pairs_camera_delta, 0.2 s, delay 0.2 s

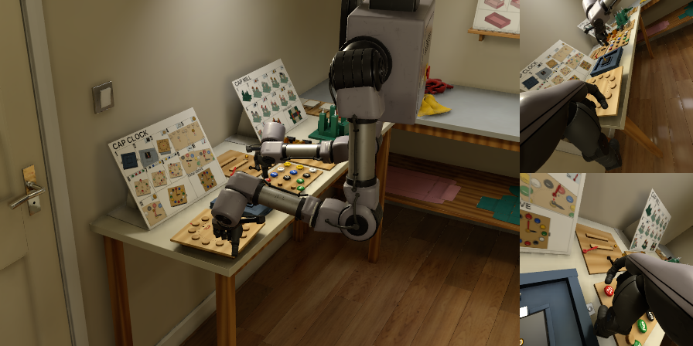R 8 5 2280, -1 89 45, -19 -45 87, 23, tips 15 20 108, 23 73 110, 5 43 74, -11 40 66, -27 38 59. L -71 204 1774, 1 87 49, 10 49 -87, 36, tips 16 -11 115, 24 -81 114, 5 -43 74, -11 -40 66, -27 -38 60. Base. Camera 1037, 0 -91 -42

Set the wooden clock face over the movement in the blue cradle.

R: position x=-24 y=+16 z=-61 rotation rx=+1.3 ry=-29.9 rz=-12.3 grip=+3 thumb thumb_x=+0 thumb_y=-2 thumb_z=+0 index index_x=+0 index_y=+2 index_z=+0 middle middle_x=+0 middle_y=+0 middle_z=+0 ring ring_x=+0 ring_y=+0 ring_z=+0 little little_x=+0 little_y=+0 little_z=+0 | L: position x=-28 y=-11 z=+34 rotation rx=+1.9 ry=+6.1 rz=+2.7 grip=-9 thumb thumb_x=+0 thumb_y=-8 thumb_z=-5 index index_x=+0 index_y=+7 index_z=-5 middle middle_x=+0 middle_y=+0 middle_z=-2 ring ring_x=+0 ring_y=+0 ring_z=-2 little little_x=+0 little_y=+0 little_z=-2 | base forward=+0 left=+0 turn_left=+0.0
